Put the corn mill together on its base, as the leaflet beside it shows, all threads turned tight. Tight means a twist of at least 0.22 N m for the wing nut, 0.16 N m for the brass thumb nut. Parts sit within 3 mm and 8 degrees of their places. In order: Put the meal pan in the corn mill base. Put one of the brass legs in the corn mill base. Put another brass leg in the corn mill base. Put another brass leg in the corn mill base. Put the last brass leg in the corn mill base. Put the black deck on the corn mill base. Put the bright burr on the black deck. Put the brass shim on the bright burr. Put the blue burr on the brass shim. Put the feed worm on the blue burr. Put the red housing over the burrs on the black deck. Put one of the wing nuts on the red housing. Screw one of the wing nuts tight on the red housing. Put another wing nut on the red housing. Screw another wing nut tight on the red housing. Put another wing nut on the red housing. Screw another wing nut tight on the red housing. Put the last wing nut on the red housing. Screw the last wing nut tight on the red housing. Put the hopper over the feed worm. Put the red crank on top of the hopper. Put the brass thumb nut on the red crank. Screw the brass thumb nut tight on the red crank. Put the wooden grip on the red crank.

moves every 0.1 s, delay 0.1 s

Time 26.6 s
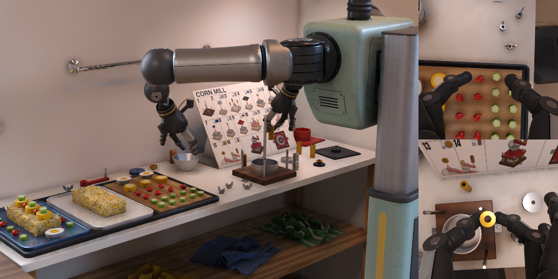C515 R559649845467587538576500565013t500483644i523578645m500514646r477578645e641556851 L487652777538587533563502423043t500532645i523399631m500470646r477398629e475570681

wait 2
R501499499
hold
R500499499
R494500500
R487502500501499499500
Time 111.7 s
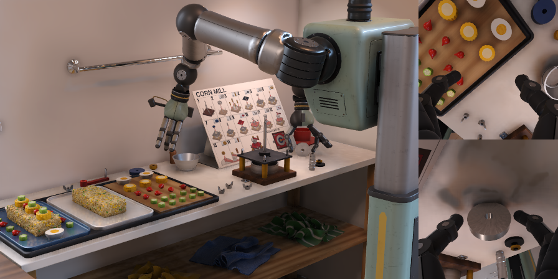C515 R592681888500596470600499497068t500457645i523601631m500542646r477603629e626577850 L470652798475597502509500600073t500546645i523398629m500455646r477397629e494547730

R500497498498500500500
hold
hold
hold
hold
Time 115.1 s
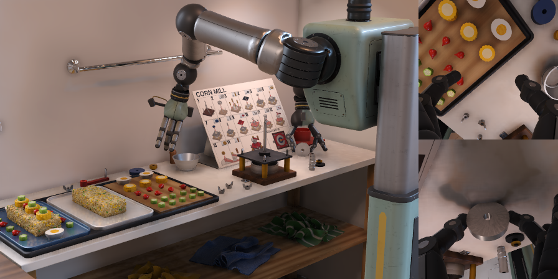C515 R592681888498595468600500493046t500467645i523588641m500531647r477582643e625579849 L470652798476597502509500600073t500546645i523398629m500455646r477397629e495546730

R500497492517500499500r500497501
R499498491519500499500
R498499491519500499500
R499499492518500499500
R499499492518499499500
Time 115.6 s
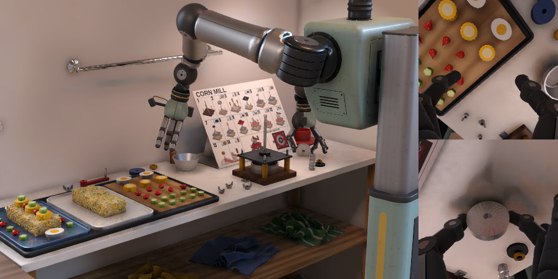C515 R593680885500600500600500492047t500467645i523588641m500531647r477579644e648572851 L470651798475597502509500600073t500546645i523398629m500455646r477397629e494546730

R500500492518499499500
R500500493518500499500
R500501493518500498500
R499502492517500499500
R499502493511500499500
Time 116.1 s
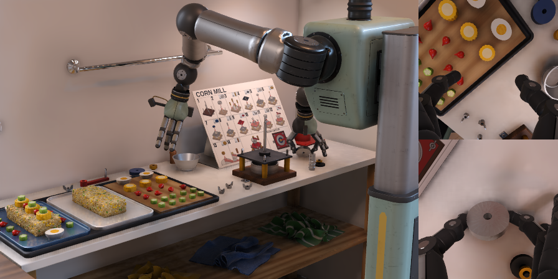C515 R592681883503594533600500493047t500467645i523587641m500531647r477579644e653573851 L471651798475597502509500600073t500546645i523398629m500455646r477397629e494546730

R500501495
R500501496
R500502496
R500503495
R500502496
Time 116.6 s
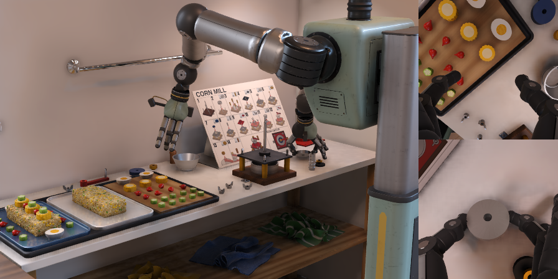C515 R592683880504591542600500493047t500467645i523587641m500531647r477579644e651574851 L470651798475597502509500600073t500546645i523398629m500455646r477397629e495546730

R500501497
R500501497
hold
R501501498
hold
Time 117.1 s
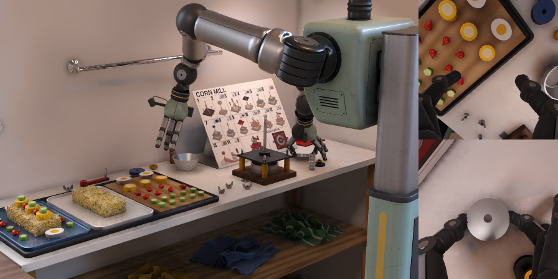C515 R592684879504591542600499493047t500467645i523587641m500531647r477580644e650575851 L470651798475597502509500600073t500546645i523398629m500455646r477397629e495546730

hold
R501498498t500514497m500478494r500498501
R501496498t500516497m500476493
R501496499t500516496
R500497499
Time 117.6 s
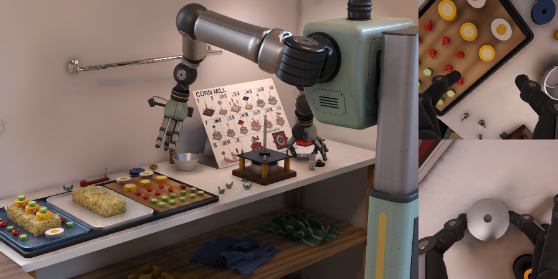C515 R592683879504591542600499493046t500467645i523587641m500531647r477579644e650575851 L470652798475597502509500600073t500546645i523398629m500455646r477397629e495546730

hold
hold
hold
hold
R499497500
R499497501
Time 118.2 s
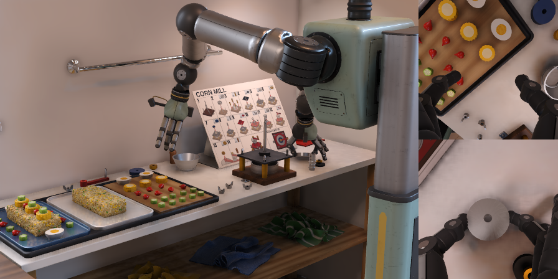C515 R592683879504591542600499493046t500467645i523587641m500531647r477579645e651574851 L470651798475597502509500600073t500546645i523398629m500455646r477397629e494546730

hold
hold
R498483495501501500500 L497499502500515500500e496504496
R494467490501502500500 L493499506500529501500
R487458482503504500500 L491499505501534501500e491502489
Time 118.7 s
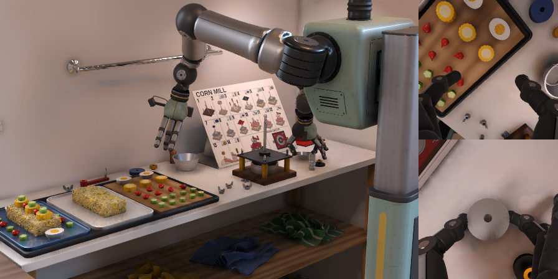C515 R591680879504591542600500492046t500467645i523587641m500531647r477578645e651573851 L470651799476597504518500598073t500546645i523398629m500455646r477397629e494546729

R481456474504506499500e470479503 L492499504501535501500e489505486
R477455470505509499500e454468501 L492500505501533500500e491507489
R477457470505510498500e443460496 L492500506501530500500e496503495
R476458469506511498500e435451488 L495498504501519501500
R477459468506512498500e432446478
